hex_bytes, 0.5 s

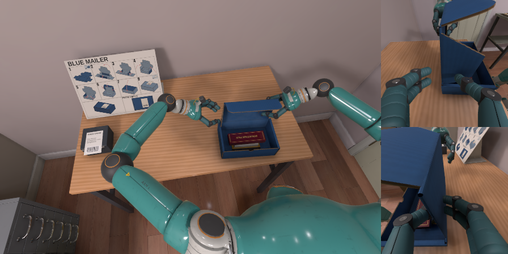R 285 739 526, -86 50 -7, -7 2 100, 3, tips 0 -17 143, 12 3 144, -12 4 145. L 78 734 503, 85 52 9, 7 6 -100, 44, tips 0 28 145, 12 -33 147, -12 -33 147. Base. Camera 880, -4 85 52, 100 5 0

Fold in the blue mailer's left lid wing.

800800800800800800FFF8008008008008008008008008008D383F9657C280278FC8980079680280085A801800859801800800800
